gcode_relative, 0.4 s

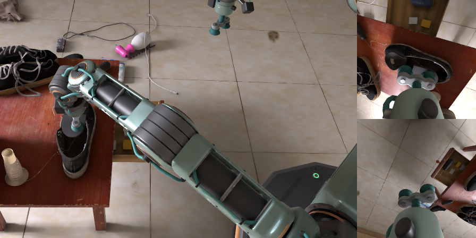R 615 -158 541, 0 0 -100, 0 100 0, 40. L 743 271 371, 19 -19 -96, -69 67 -26, 0. Camera 126 661 1208, 38 -54 -75, -74 -67 10

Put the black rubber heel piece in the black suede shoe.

T2 G91 G1 X1.9 Y4.2 Z-25.1 A-0.8 B-0.4 C1.2 S0.0
